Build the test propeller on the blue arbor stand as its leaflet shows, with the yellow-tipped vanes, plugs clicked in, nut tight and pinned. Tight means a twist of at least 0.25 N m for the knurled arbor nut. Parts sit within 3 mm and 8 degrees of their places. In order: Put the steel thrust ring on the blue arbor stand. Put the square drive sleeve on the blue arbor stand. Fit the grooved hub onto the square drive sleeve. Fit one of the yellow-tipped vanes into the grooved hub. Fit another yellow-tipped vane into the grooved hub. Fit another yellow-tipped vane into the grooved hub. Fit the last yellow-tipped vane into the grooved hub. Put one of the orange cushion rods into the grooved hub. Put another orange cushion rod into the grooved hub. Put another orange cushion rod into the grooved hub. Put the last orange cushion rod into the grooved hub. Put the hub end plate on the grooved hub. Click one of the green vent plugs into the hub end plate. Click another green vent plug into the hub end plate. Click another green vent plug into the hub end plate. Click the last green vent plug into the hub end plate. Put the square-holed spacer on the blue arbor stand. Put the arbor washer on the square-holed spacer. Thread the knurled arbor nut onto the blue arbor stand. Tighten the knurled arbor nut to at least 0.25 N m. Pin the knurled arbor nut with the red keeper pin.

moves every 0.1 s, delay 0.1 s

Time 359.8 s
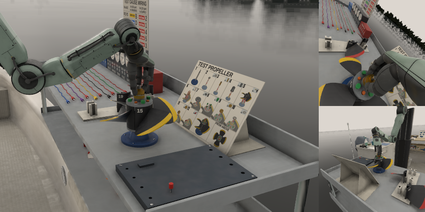C519 R484596570500600500543500590026t520529648i531572650m508578650r487550570e399573521

R500499499500515500500r500501498
R500499499499509500500t503535488i497484494m499480492r500501499
R500499499499507500500t504539485i497482492m498479490
R500499498500507500500t504541484i497481492m498477489
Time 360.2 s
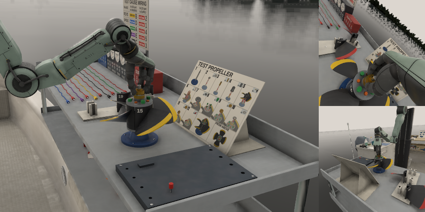C519 R484596570500600500562500578026t520530648i531572650m509578650r486551568e395575521

R500499498500507500500
R500499499500508500500
R500499499500513500500
R500499499499518500500
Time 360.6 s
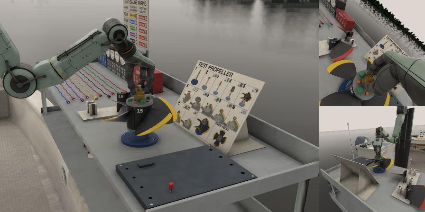C519 R484596570500600500571500570025t520530648i532571649m507578650r486551568e392576521

R500499499499520500500
R500499498500521500500
R500499498500521500500
R499499498499521500500
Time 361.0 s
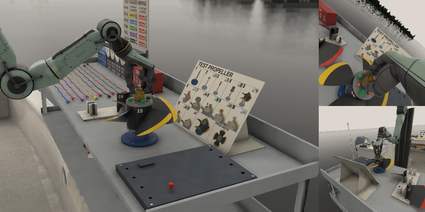C519 R485596571500600501589499547025t520531648i532571649m508578650r486551568e388577523

R499499498499521500500
R499499498500521501500
R499499497500521501500
R498499497499520500500
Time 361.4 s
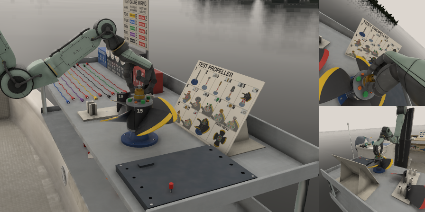C519 R485596571500600501599499516025t520531648i532571649m508578650r486551568e387577526

R498499498499513500500
hold
hold
hold
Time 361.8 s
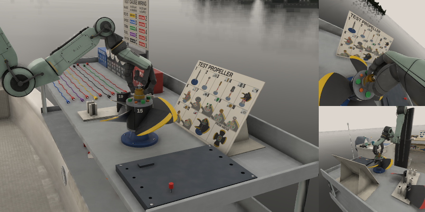C519 R485596570501600500600499497025t520531648i532571649m508578650r486551568e387577528

R498499498500507501500
R498499497500515501500
R498499497499518501500
R497499498499518501500
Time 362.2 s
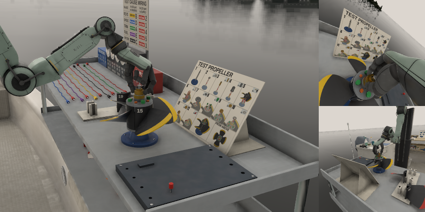C519 R486596570501600501599499486025t520531648i532571649m508578650r486551568e388576529

R497499498500518501500
R497499497500518501500i495482493m499476488
R497499497499518501500
R497499498499519501500
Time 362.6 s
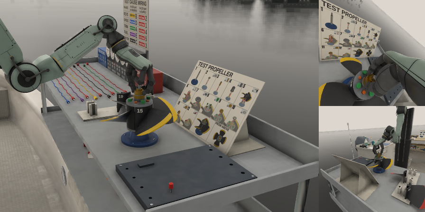C519 R486596570501600501592499460025t520531648i532572649m508578650r486551568e390574534

R496499497500519501500
R496499496500518501500
R495499496499514502500
R495499496499509502500
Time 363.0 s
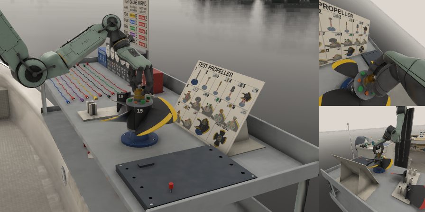C519 R486596570502600501578499437025t517531648i531571649m508579650r486551568e394571538

R498498499500500500500t508539485m499473487
hold
hold
hold
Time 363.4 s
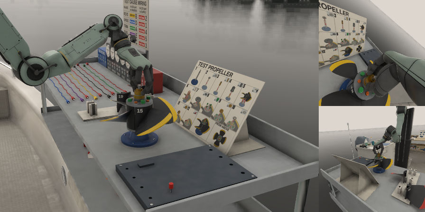C519 R486596570502600500575499434025t517531648i531571649m508579650r486551568e395571539

hold
R498498498500501500500
R498498498500507500500
R498498498500512501500t508539485i497483493
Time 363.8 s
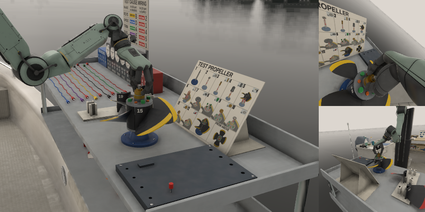C519 R486596570502600500575498434025t517531648i531571649m508579650r486551568e395571539

R498498498500510501500
hold
Rt510540485
hold
